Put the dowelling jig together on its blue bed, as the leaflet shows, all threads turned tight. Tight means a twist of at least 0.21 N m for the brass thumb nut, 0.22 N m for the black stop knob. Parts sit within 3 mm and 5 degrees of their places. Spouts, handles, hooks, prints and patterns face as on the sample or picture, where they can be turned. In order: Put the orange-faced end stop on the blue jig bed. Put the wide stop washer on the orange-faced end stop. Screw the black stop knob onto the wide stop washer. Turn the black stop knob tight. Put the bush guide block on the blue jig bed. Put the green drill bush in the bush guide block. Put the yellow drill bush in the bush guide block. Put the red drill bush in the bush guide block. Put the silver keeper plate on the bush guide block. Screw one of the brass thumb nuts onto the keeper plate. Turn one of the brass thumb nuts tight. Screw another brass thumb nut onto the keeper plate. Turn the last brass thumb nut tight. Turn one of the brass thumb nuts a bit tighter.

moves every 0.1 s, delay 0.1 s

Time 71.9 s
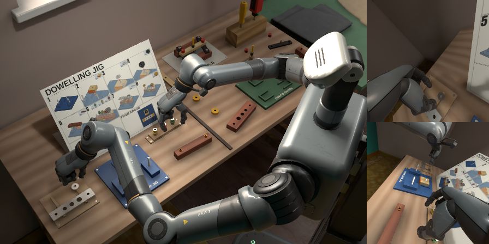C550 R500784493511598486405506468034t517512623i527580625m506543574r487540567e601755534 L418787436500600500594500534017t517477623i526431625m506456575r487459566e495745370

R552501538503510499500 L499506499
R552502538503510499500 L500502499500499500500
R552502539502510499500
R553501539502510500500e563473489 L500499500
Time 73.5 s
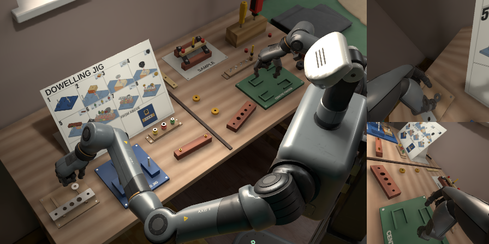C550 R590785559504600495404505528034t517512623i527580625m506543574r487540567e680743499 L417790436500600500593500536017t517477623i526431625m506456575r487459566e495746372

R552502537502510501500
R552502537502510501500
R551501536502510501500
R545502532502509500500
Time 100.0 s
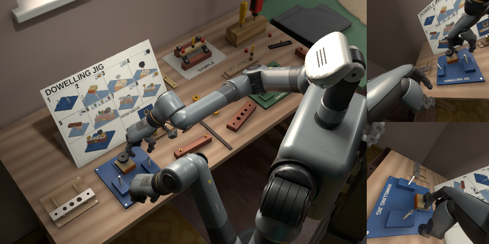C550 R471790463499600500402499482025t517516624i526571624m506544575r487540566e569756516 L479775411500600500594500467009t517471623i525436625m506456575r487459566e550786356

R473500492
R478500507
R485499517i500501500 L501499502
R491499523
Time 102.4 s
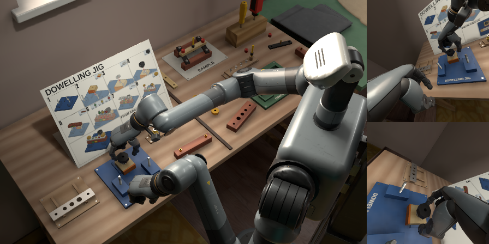C550 R458790462500600500402500481029t517516624i527580625m506544575r487540566e560752510 L479775411500600500594500467009t517471623i525436625m506456575r487459566e550786356

Ri499490499
hold
R503500503i499489499
R507500511i499489499
R514501519i499488499
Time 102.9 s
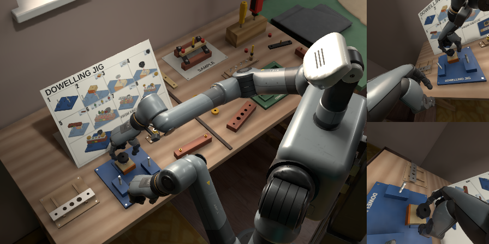C550 R458790463500600500402500481029t517516624i527580625m506544575r487540566e560752510 L479775411500600500594500467009t517471623i525436625m506456575r487459566e550786356

R525501518i499486499
R534501508i499485498e524507520
R531500485i499490498
R519500468i500500499
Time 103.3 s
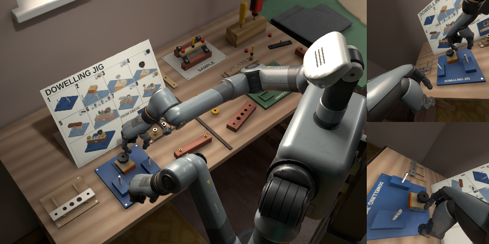C550 R468791469500600500402500482023t517516624i525567624m506544575r487540566e568754517 L479775411500600500594500467009t517471623i525436625m506456575r487459566e550786356

R495501465i501508501 L499501498
R477501474i501509502
R473500491i501507501 L499500500
R478500507
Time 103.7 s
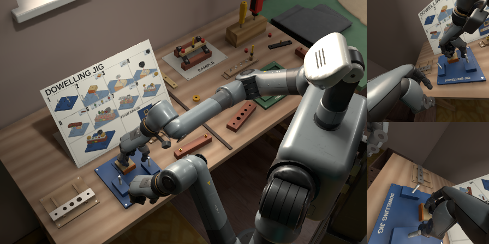C550 R464791455500600500402500481026t517517624i526574625m506544575r487540566e564755511 L479775410500600500594500467009t517471623i525436625m506456575r487459566e550786355

R485499518 L501499501
R491499522
R500500526i500498500 L500500501
R510500527i500495500
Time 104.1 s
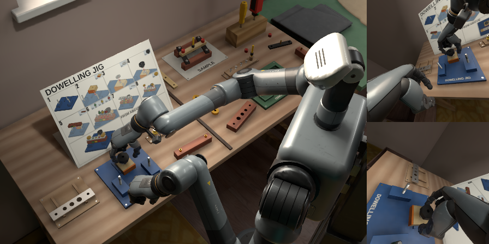C550 R458791462500600500402500481029t517517624i527581625m506544575r487540566e560752509 L479775410500600500594500467009t517471623i525436625m506456575r487459566e550785355

R523500521i499491500
R533500510i499488500e523506520 L502499501
R531500485i499486499
R519500466
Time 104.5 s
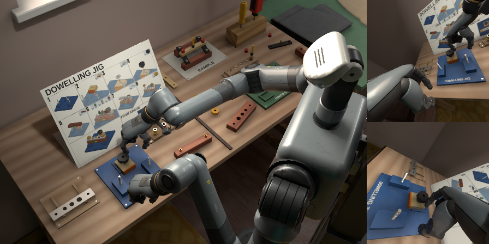C550 R468791469500600500402500482027t517516624i526575625m506544575r487540566e568754517 L479775411500600500594500467009t517471623i525436625m506456575r487459566e550785356

R496501464i500501500
R477501474i500504500 L498501498
R473500492i500504500
R478500507
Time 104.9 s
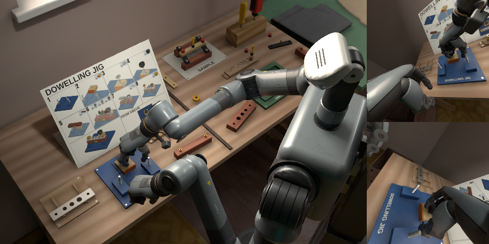C550 R464791455500600500402500481026t517517624i526574625m506544575r487540566e564755511 L479775410500600500594500467009t517471623i525436625m506456575r487459566e550785355

R485499517 L502499502
R492499522
R500500527i500499500
R510500527i500495500 L500500501
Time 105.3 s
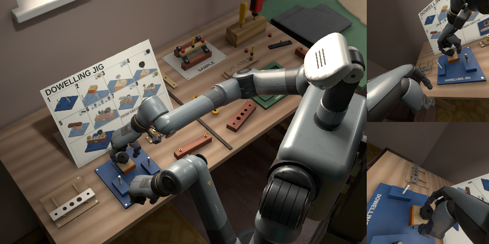C550 R458791462500600500402500481029t517517624i527581625m506544575r487540566e560752509 L479775410500600500594500467009t517471623i525436625m506456575r487459566e550785355

R523501521i499492500
R533501510i499488500
R531500485i499487500e515508509
R520500466i499492499
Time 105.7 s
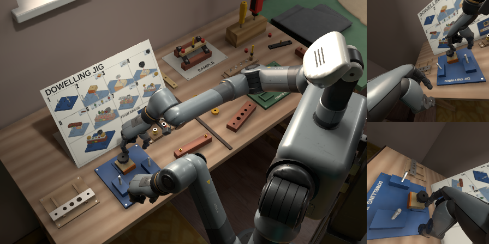C550 R468791469500600500402500482027t517516624i526576625m506544575r487540566e568755517 L479775411500600500594500467009t517471623i525436625m506456575r487459566e550785356

R496500464i500499500 L499500497
R477501474i500504500
R473500491
R478500507
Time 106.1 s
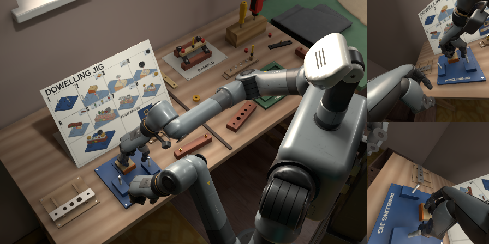C550 R464791456500600500402500481026t517517624i526574625m506544575r487540566e564755511 L479775410500600500594500467009t517471623i525436625m506456575r487459566e550786355

R485499518 L501499502
R492499522i500501500
R500500527
R509500527i500495500
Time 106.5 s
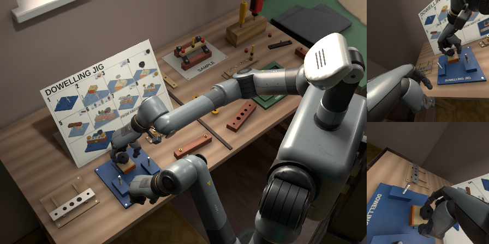C550 R458791461500600500402500481030t517517624i527582625m506544575r487540566e560753509 L479775410500600500594500467009t517471623i525436625m506456575r487459566e550786356

R523501522i499491499
R533501513i499486499
R532501488i498482499e516508509
R523501464i498481499e502506496
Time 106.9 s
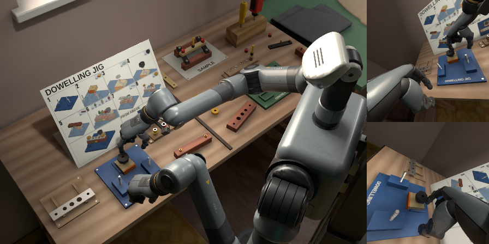C550 R467791470500600500401500483029t517516624i527580625m506544575r487540566e568755516 L478775411500600500594500467009t517471623i525436625m506456575r487459566e550786356

R499500460
R477501472i500502500 L498501497
R472501491i501506501 L498501499
R478500507
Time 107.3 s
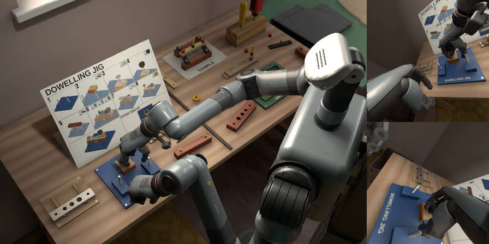C550 R464791455500600500402500482024t517517624i526571624m506544575r487540566e564755511 L479775410500600500594500467009t517471623i525436625m506456575r487459566e550786356

R486498518 L502499502
R491499520500499501500t500498500i500503500
R491500517501494501500i500503500
R494501507500485500500
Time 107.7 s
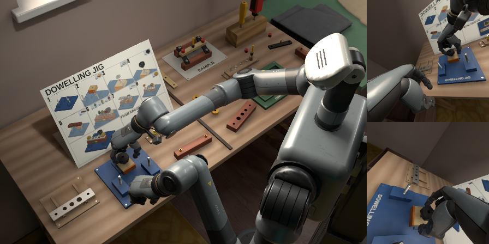C550 R458791460500600500402500479029t517516624i527580625m506544575r487540566e560752509 L479775410500600500594500467009t517471623i525436625m506456575r487459566e550786355

R495500500500475500500 L500500502
R495499494500466500500
R495499493500462500500i500499500 L500500499
R497499496500462500500t500504500i500497500
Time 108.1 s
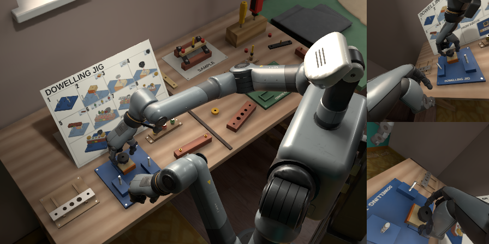C550 R456791460500600500419500441030t517515624i526578625m506544575r487540566e557747510 L479775411500600500594500467009t517471623i525436625m506456575r487459566e550786356

R499499498499469500500t500506500i499495500
R500499498499477500500i499495500 L500500500
R500499499500487500500t500499500i499495500
R500499499t500499500i500495500
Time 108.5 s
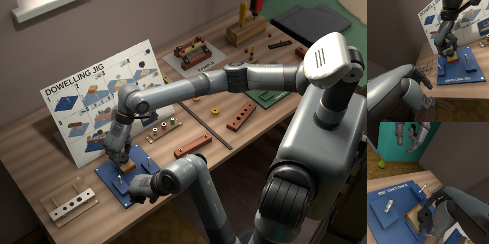C550 R455791459500600500450500414023t517518624i526573625m506544575r487540566e550741504 L479775411500600500594500467009t517471623i525436625m506456575r487459566e550786356

Ri499495500
Ri499495500
Ri500497500
R501500501t501516497i499486496m500500499r500500499
Rt503531492i498473489m500500497r500500497
R500500501t505541485i497464481
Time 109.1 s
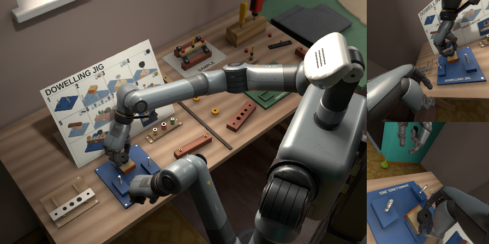C550 R455791459500600500451500413021t516518624i525568625m506544575r487540566e550740503 L479775411500600500594500467009t517471623i525436625m506456575r487459566e550786356

Rt505539486m500500497r500500497
Rt506540486i497463481m500500497r500500497
R499499501500502500500t507539486m500500497r500500497
R499500501500509500500m500500497r500500497
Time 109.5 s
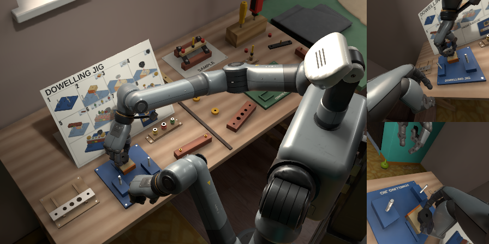C550 R455791459500600500451500413018t514521623i525566625m506544571r487540562e550740503 L479775411500600500594500467009t517471623i525436625m506456575r487459566e550786356

R499500502500518500500
R499500502500522501500m500500497r500501497
R499500503500523501500t511539485m500500497
R499500503500524500500
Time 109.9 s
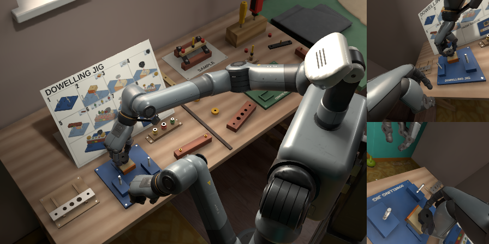C550 R455791459500600500433500425017t510521623i525566624m506544567r487541559e553743507 L479775410500600500594500467009t517471623i525436625m506456575r487459566e550786356

R499500503500524500500t514539486m500501497r500501499
R499500503501524501500
R499500504501523501500
R499500504500518500500t516539486r500501499
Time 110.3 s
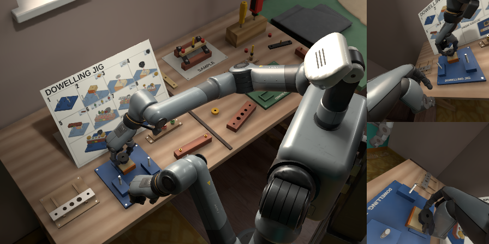C550 R456791459500600500413500452018t509521623i525566625m506545564r487542557e557747510 L479775410500600500594500467009t517471623i525436625m506456575r487459566e550786356

R499500503500512500500
R499500503500510500500
R500500503501510500500t518539485i497463481
R500500501500497500500
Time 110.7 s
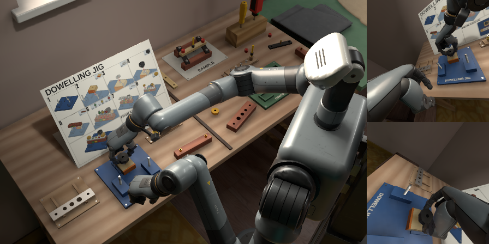C550 R455791459500600499405500469018t508521623i525566625m506545563r486543556e558749509 L479775410500600500594500467009t517471623i525436625m506456575r487459566e550786356

hold
hold
hold
hold
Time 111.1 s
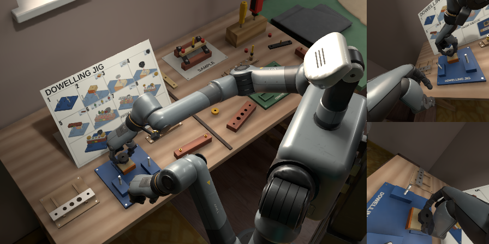C550 R455791459500600499406500465018t512521623i525567625m506545563r486543556e558749509 L479775411500600500594500467009t517471623i525436625m506456575r487459566e550786356

R500500499t516539485i497462480 Li500499500
Lt500508502i501489502m500499509
Lt499523502i502474502m500488531
Rt517540485 L500500499t500533501i503468500m500459546
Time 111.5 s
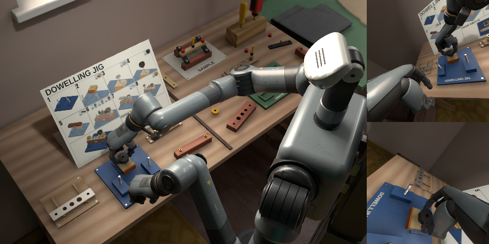C550 R455791459500600499406500466018t512521623i525567625m506545563r486543556e558749509 L479775411500600500594500467012t517473624i525433626m506456577r487459566e550786356

Lt500532497i503471496m500447537
Lt501521496i502482496m500456516
Lm500473502
Rt518540484 Lm500487499
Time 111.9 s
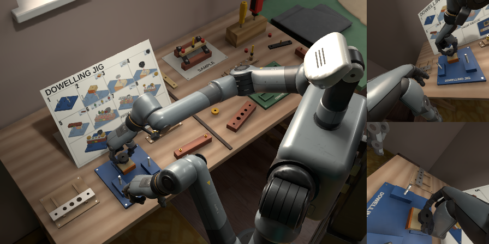C550 R455791459500600499406500465018t512521623i525567625m506545563r486543556e557749509 L479775411500600500594500467091t517509623i529396624m506406625r487459566e550786355

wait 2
Lm500499500
hold
R501500500 L500500500
Rt519540484i498462480
hold
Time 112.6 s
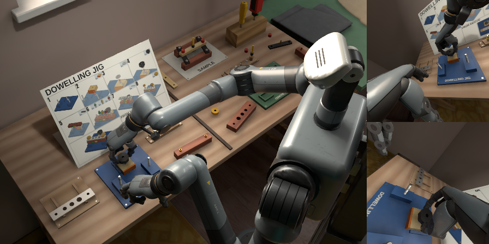C550 R455791459500600499406500465018t513521623i525567625m506545563r486543556e558749509 L479775411500600500594500467096t517513622i529393623m506393624r487459566e550786355

L501499500
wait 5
Rt520541484i498461480
hold
hold
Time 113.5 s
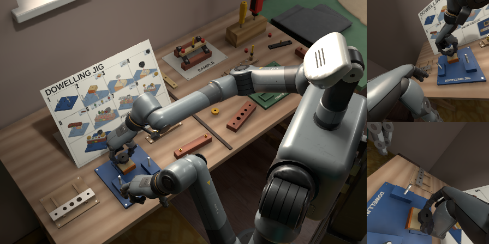C550 R455791460500600499406500465019t514521623i525567625m506545563r486543556e557749509 L479775411500600500594500467096t517513622i529393623m506393624r487459566e550786356

hold
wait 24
R501500498t511526493i498474490 L504500505t500489502i500504502m500505500
Rt502504499i499495499 L509500511500501500500t500484502i499510502m500511500e504503510
Rt500499500i500501500 L518500521500502500500t500484501i499511501m500512500e510507522
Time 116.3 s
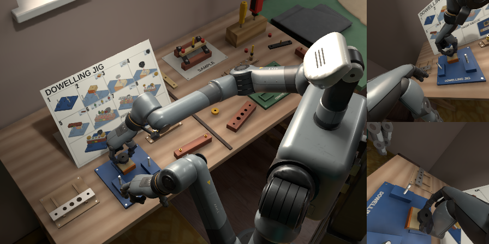C550 R455791460500600499406500465019t516520623i525567625m506545563r486543556e557749509 L479775411500600500594500467096t517510623i529395624m506394624r487459566e550786356

Rt501499500i500502500 L525501530500503500500t500489500i499512500m500512500e510507524
R501499499t502499500i500502500 L532501540500503500500t500495499i499510499m500512500e505504519
R500498500t502499500i500502500 L535501545500504500500t499495500i499506500m500506500e501502517
R500493500t501495500i500507500m500499503r500499503 L537502547500504500500t500492500i500501500m500501500
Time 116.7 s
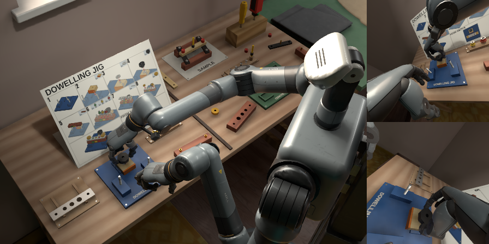C550 R456791459500600499406500466024t515517623i526570625m506545563r486543556e558749509 L490775424500600500593500464067t517493624i527410625m506410624r487459566e553788364

R501485501t501494500i501508500m500499507r500498506 L538502548500504499500t500497500i500503500m500502500
R504474508500501500500t500497500m500498507r500498507 L538501548500504499500t500498500i500502500m500502500
R508464516t500501500i500502500m500500507r500499506 L538501548501504500500t500495500i500504500m500505500r500500499
R513457526500501500500m500500505r500499504 L538501548501504500500t500501500m500502500r500501500
